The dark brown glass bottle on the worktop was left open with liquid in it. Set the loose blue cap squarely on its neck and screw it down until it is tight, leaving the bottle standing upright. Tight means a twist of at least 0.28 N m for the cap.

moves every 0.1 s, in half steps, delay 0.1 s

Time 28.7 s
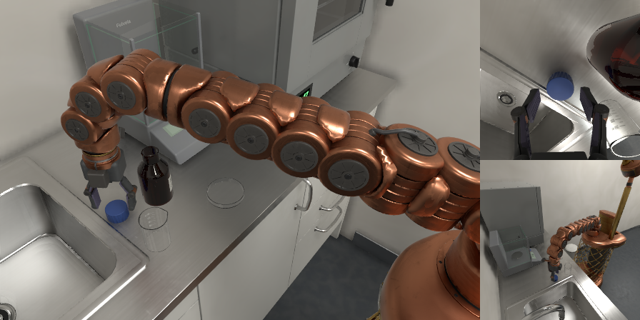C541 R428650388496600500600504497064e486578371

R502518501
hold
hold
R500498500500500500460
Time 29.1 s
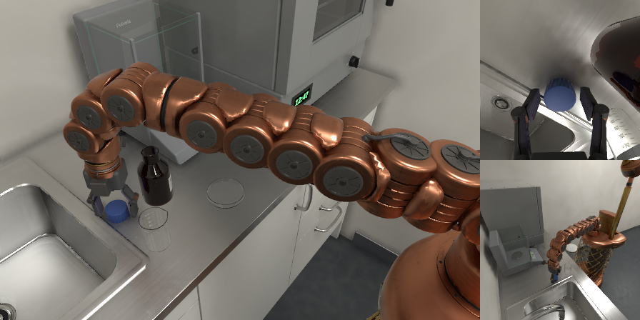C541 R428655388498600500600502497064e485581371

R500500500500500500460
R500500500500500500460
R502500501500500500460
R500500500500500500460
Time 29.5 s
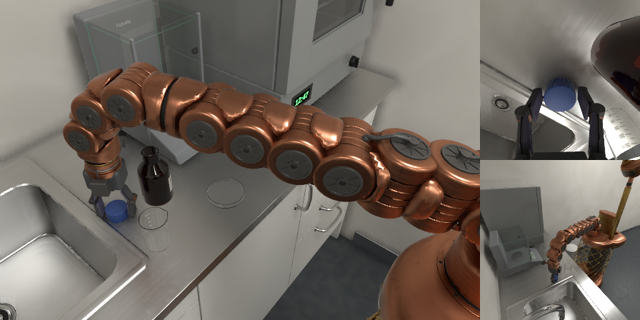C541 R428655388498600500600502497053e485582371

R500500500500500500460
R500500500500500500490
R502500501500500500490
R502500501500500500490
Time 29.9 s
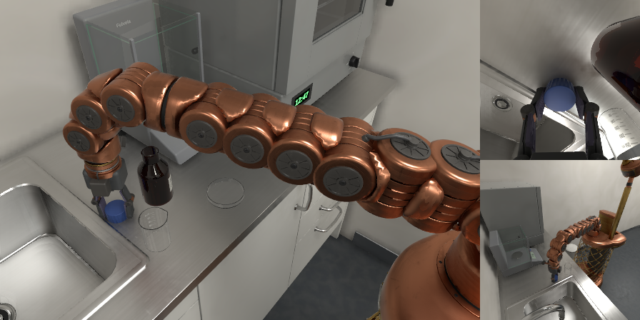C541 R428655388498600500600502497046e485581371

hold
hold
hold
hold
R505476496
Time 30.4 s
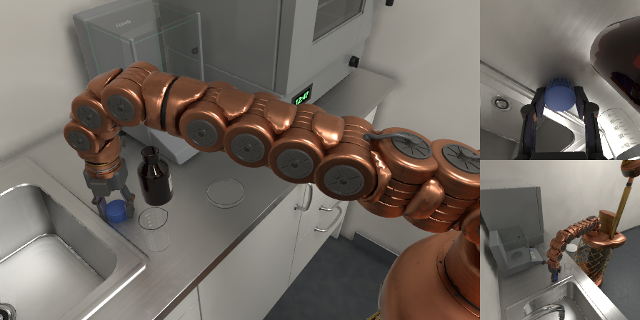C541 R428655388498600500600502497046e485581371

R512450491501498503500
R518426487502488505500
R522420485502478505500
R523416487503468504500
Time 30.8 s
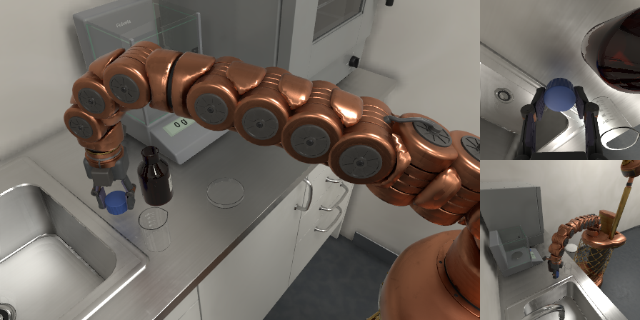C541 R431644386495600501600505503046e489570370

R524418490503464504500
R523422496503462504500
R525422500504462505500
R525424509504462500500
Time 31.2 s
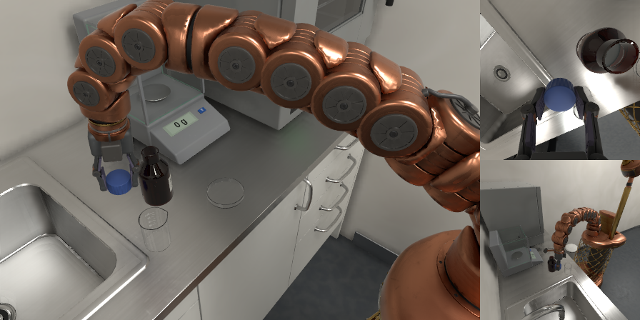C541 R437626384491600501595508530046e497553369

R527424517502462496500
R531440535502462492500
R531454551501462489500
R528478561500464488500
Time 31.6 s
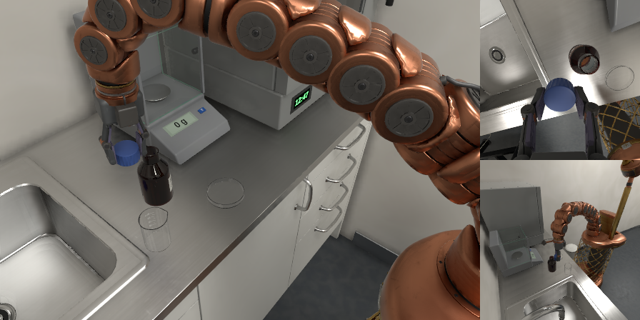C541 R443611390492600502583505555046e503543371

R524502564499468490500
R520512554498474492500
R514512537499482493500
R507510520500490496500
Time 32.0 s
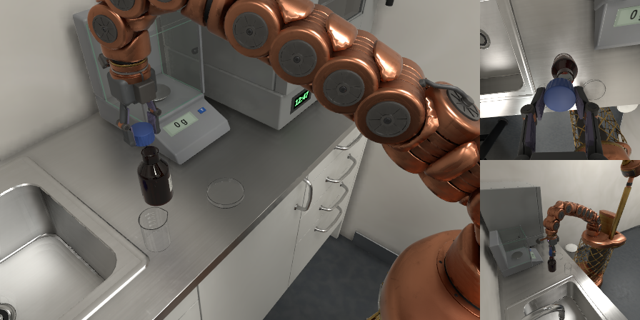C541 R447611402499600500569501572046e502547380

hold
hold
hold
R503506499504500505500e512480482
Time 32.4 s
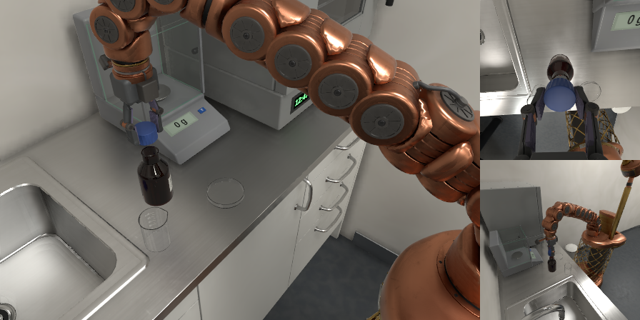C541 R448612403500600500567500574046e502549382

R506514497509500509500e524464470
R510518490510500510500
R508520490511500513500
R507528495513500514500
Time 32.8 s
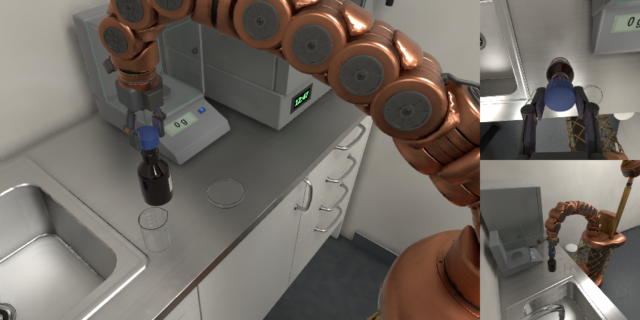C541 R449615402495600505567500574046e506543378

R505526496511500513500
R504522500
R499510502
R493504505500500500500
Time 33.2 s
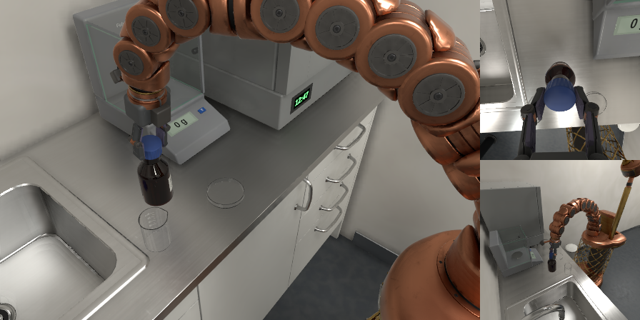C541 R450621402487599511567500574046e511540375

R493504505496500495500
R495506504490500490500
R498508504485500485500
R498508504485500482500
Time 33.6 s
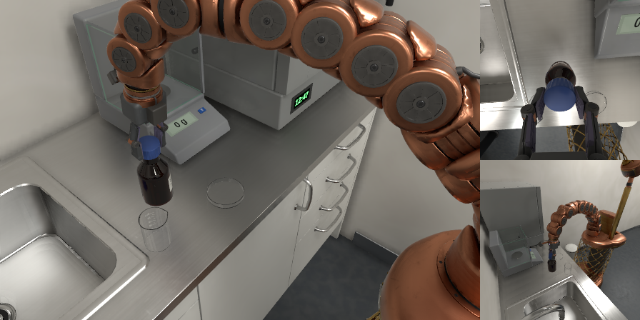C541 R448621403492599507567500574046e507543377

R497504501489500487500
hold
R501500498
hold
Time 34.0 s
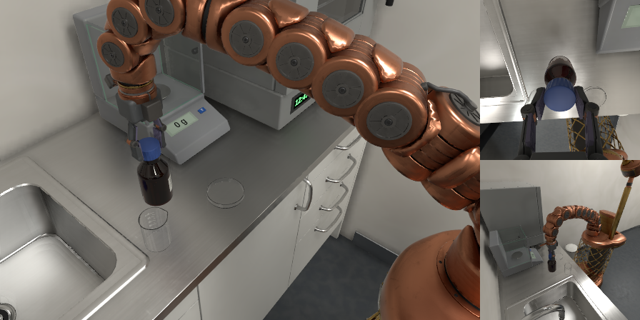C541 R448622403500600500567500574046e502550380

hold
R500508500
R500520500
R500522500500516500500
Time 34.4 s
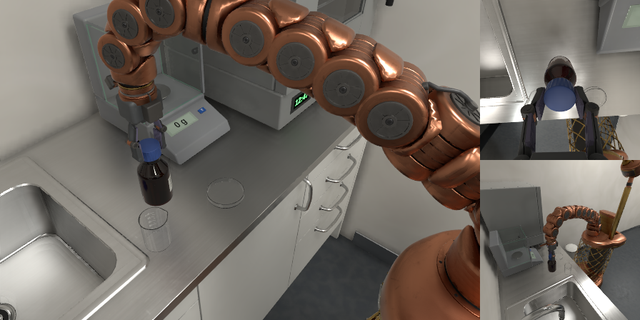C541 R448623403500600500567500574046e502550380

R500512500500542500500
R503508499499570497500
R501508498499594497500
R500508500501606498500
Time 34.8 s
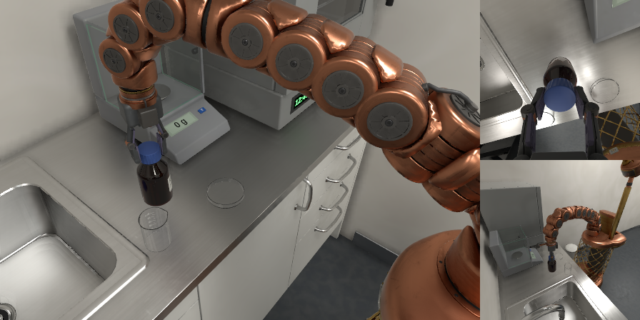C541 R448625403499600500590501545046e501551380

R500508500501610498500
R500510500499610497500
R502510501499610497500
R501510503499610497500
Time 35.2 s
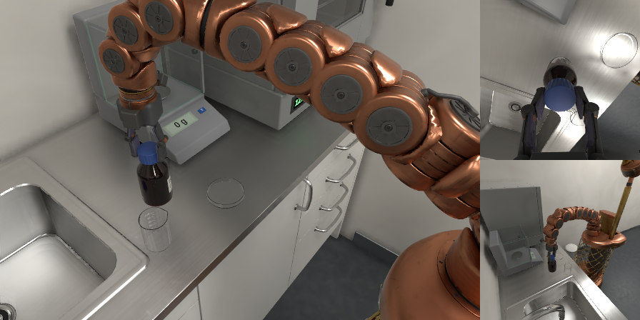C541 R448625403499600500594501467046e501552378

R501510503499610497500e489528487
R501510503499610497500e487536482
R502512501499610497500e486540481
R502512501499608497500e486544479
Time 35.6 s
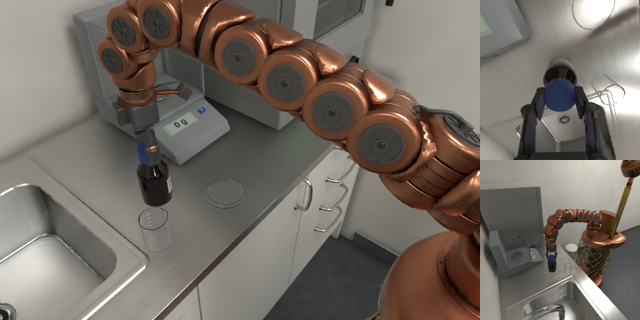C541 R448625403499600500542500409046e499556376

R502512501501604498500e490530485
R502512501501600498500e498512495
R503512504498600499500e501502507
R503514504498600499500e502506505
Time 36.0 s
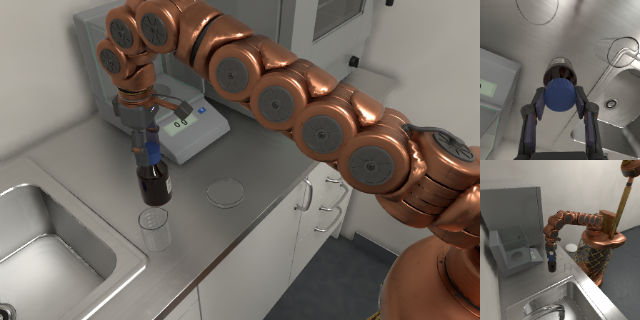C541 R448625403500600501469500405046e498561373

R504514502500600500500e503504499
R504514502500600500500e504500500
R504514502498600499500e502502505
R504514502498600499500e503504504
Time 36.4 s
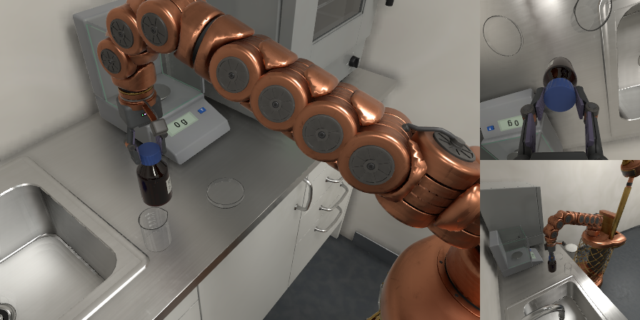C541 R448625403500600500413500450046e498561373

R504514502500600500500e501506498
R504514500500600500500e500508496
R502514501500600500500e500504500
R502514501500600500500e503496504
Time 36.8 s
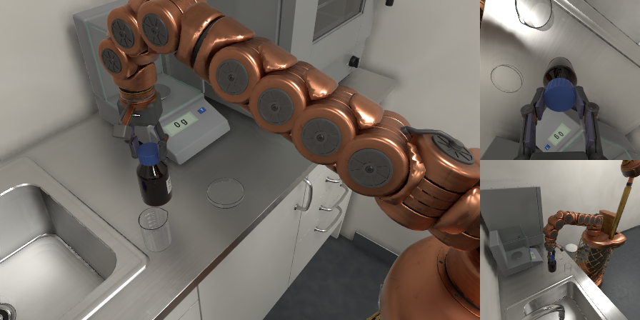C541 R448626403500600500402500520046e498562373

R502514501500600500500e504496502
R502514501500600500500e503502499
R503514499501600498500e503498499
R502514501499600497500e498512499
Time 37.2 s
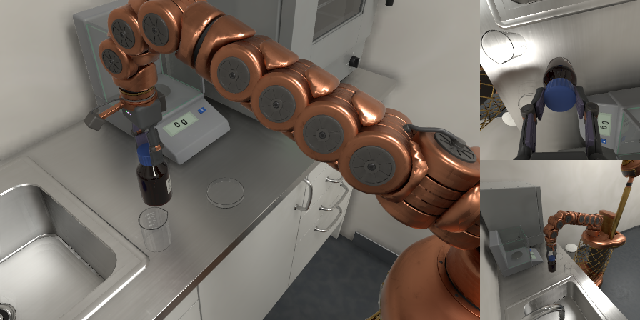C541 R448626403500600500440500580046e498561373

R502514501498598499500e502508501
R502514501500584500500e506486510
R502514501500564500500e511472517
R502512501499536497500e508482514
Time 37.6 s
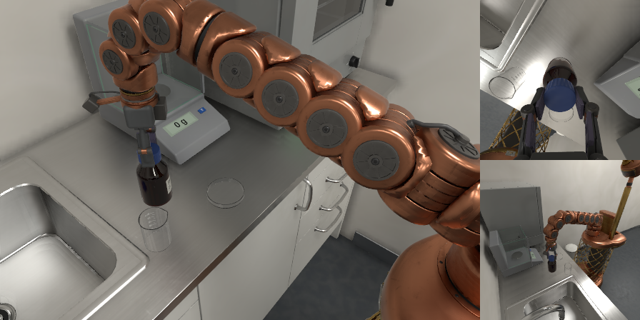C541 R448626403499600500501500600046e498560373

R502512501499514497500
R502512501
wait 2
R502506501
R502502501501500498513
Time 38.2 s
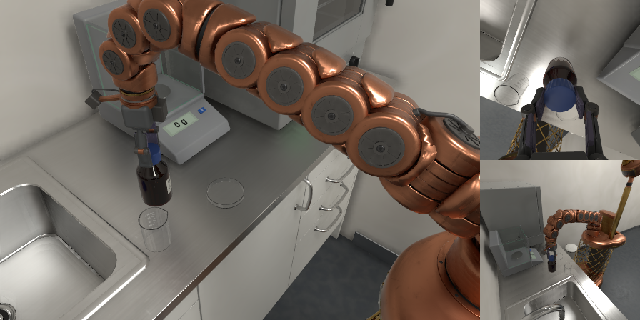C541 R448626403500600500511500599046e499557375

hold
hold
hold
R500496500500498500500
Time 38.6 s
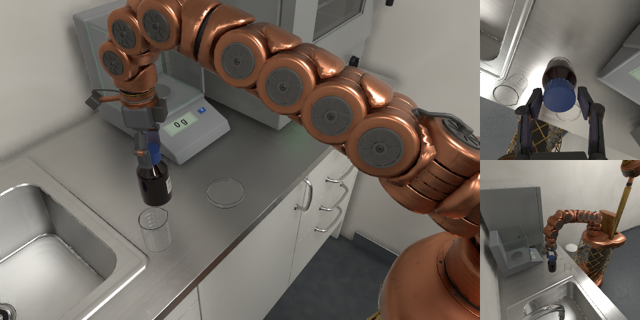C541 R448626403500600500511500599059e499557375

R498486499500486500500
R498474499500470500500
R498468499498464499500
R499468502497460501500e506480515
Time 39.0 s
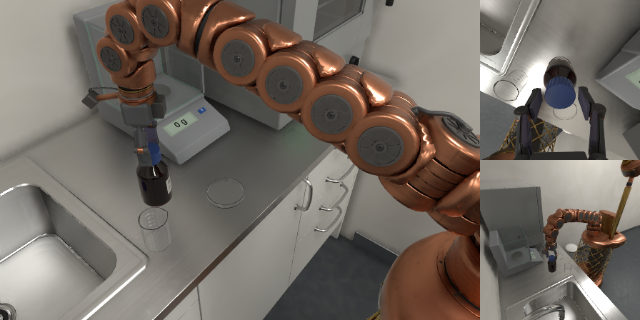C541 R448623403500600501500499600059e499556375

R499480502499452502500e508474518
R502492501500444500500e507480516
R500502500500438500470
R499502502498426499500
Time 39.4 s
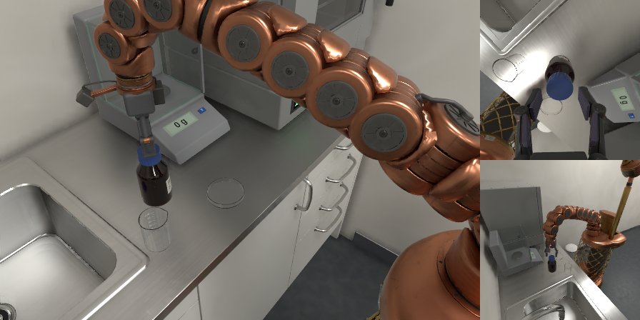C541 R448619403500600500466500594059e500551378

R501500503498408499500
R500502500499398502500
R502498501499394502500
R502500501500394500500
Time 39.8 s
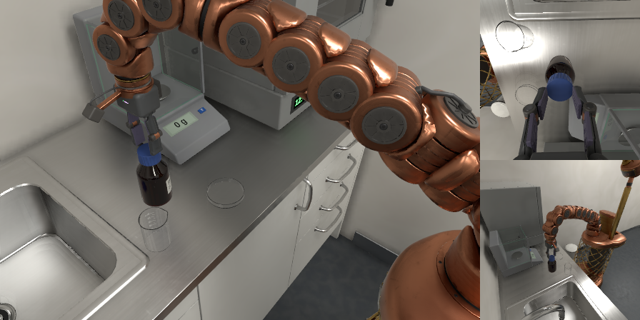C541 R448619403500600500416500554037e501550380

R500502500498394499500
R501500498498394499500
R500500500498392499500
R502502501500392500500
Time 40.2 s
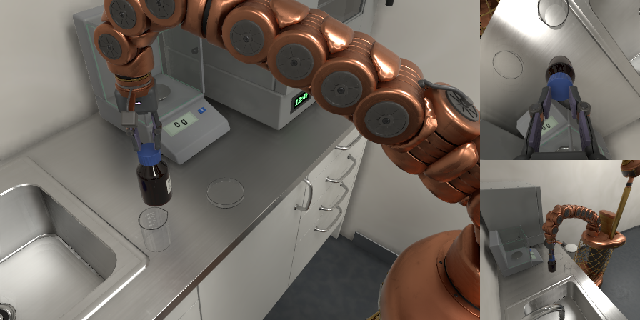C541 R448619403500600500402500479029e502550381

R500502500499394502500
R502500501497394501500
R500500500498394499500
R502500501500402500500
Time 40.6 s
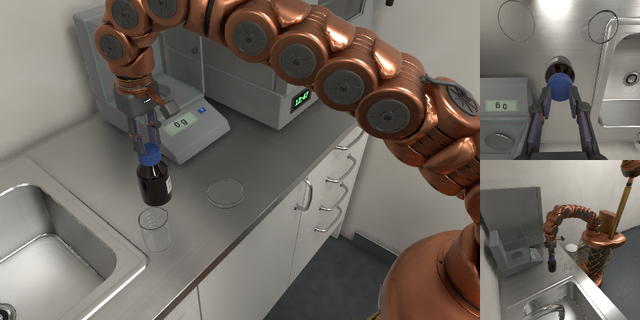C541 R448619403500600500446500416029e502550383

R500500500500414500500
R500504500500444500500
R498514499500476500500
R500514500
